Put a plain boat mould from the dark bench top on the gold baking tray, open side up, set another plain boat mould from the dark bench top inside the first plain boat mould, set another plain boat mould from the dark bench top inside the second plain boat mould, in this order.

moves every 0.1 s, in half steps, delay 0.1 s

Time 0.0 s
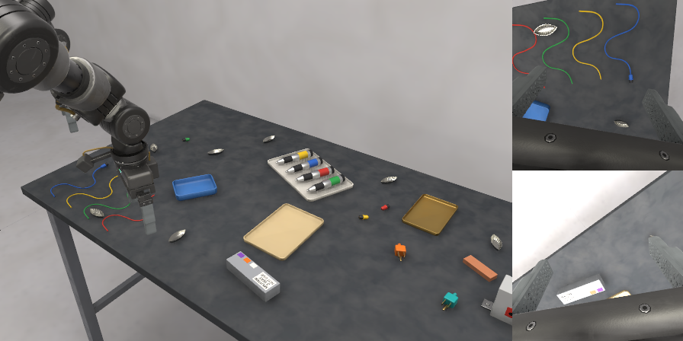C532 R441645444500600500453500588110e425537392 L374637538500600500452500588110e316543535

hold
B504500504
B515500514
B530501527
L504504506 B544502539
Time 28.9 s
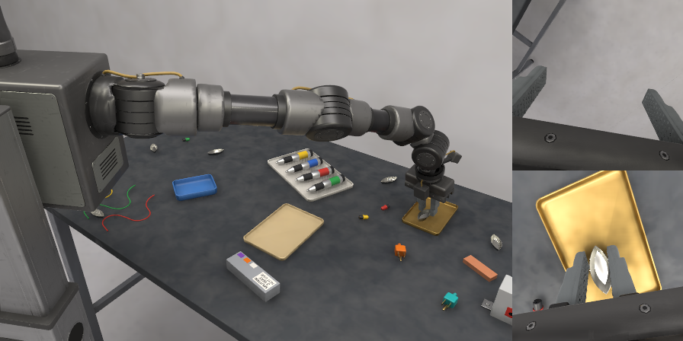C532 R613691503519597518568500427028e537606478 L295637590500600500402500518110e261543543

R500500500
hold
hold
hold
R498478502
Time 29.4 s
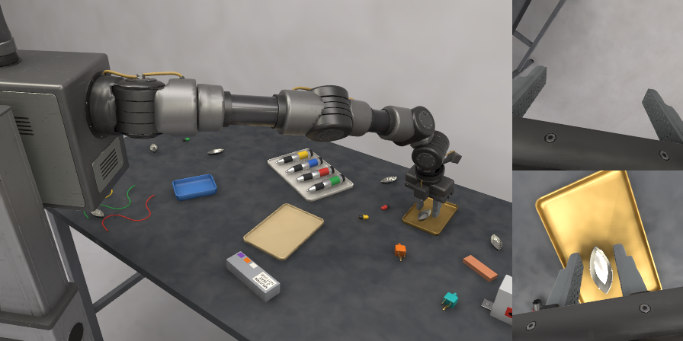C532 R613691503519597518568500427036e538606478 L296637590500600500402500518110e261543543

R492458506500502500503
R466444520
R436444536500502502504
R412458550500504502500
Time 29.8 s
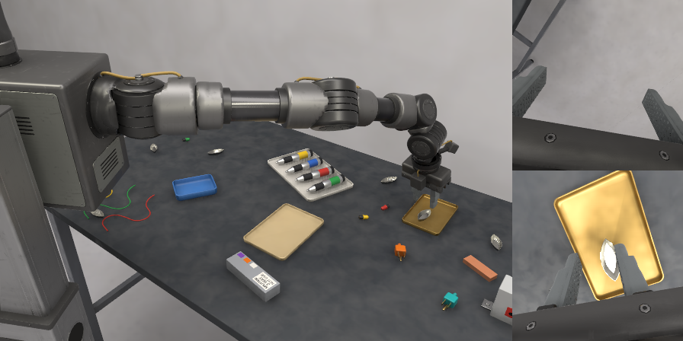C532 R609683506519597517567500426040e539598473 L296637590500600500402500519110e261543544

R400476560
R398492564500506500500
R396500566500506500503
R396502564500506502500
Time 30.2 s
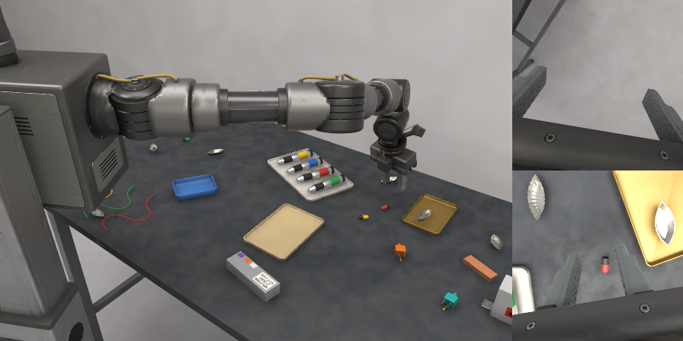C532 R589679518520596517564500423043e540593461 L296637590500600500402500518110e261543543

R394500564500506502500
R396500562500508502500
R396500564500508500503e498490546 Le500500500
R396502564500508502500
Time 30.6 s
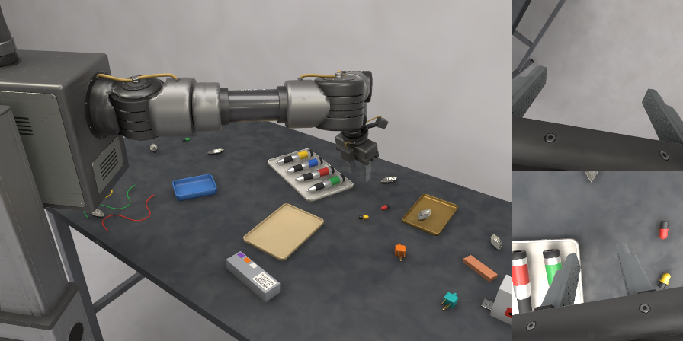C532 R568679531521597516560500420046e540592463 L296637590500600500402500518110e262543544

R398500564500508502500
R398500562500508502500
R398500562500508500500
R396500564500508500500e480492590
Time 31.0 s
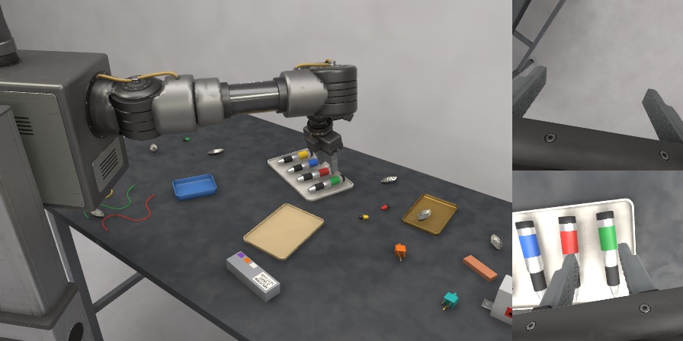C532 R551679542521597515556500417046e539591475 L296637590500600500402500518110e262543544

R396500564500508500503e474490592
R396500564500508502500e468492596
R396500562500508502500
R398498562498508500500e452490602
